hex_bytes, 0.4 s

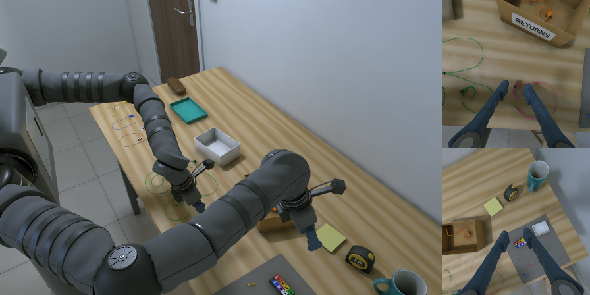R 186 702 497, 33 94 8, 23 0 -97, 34. L -89 850 700, 27 95 14, 46 0 -89, 36. Camera 917, -2 64 77, 100 4 0

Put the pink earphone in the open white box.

800801800800800800B9C7747FF9B183F805706B58
